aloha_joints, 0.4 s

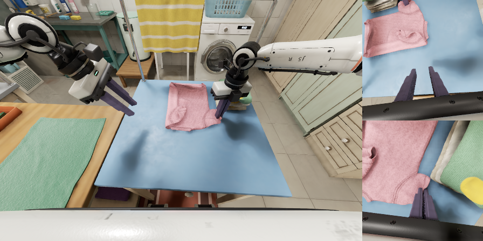R joints 104 35 -114 92 -77 72 40, 500 -170 814, 1 5 -100, 21 -98 -5, 3. L joints 106 60 -99 111 -72 70 -44, 451 182 912, 12 -38 -92, -99 2 -14, 35. Torso joints 267. Base. Head 0 52. Camera 145 0 1229, 61 0 -79, 0 -100 0
[1.853, 1.052, -1.729, 1.945, -1.250, 1.218, -0.759, 0.27, 1.823, 0.609, -1.991, 1.605, -1.337, 1.249, 0.705, 0.02, 0.267, 0.000, 0.000, 0.000, 0.001, 0.909]

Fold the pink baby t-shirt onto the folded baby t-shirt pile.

[1.853, 1.053, -1.729, 1.946, -1.250, 1.219, -0.759, 0.27, 1.840, 0.598, -1.978, 1.602, -1.316, 1.275, 0.736, 0.00, 0.267, 0.000, 0.000, 0.000, 0.001, 0.909]
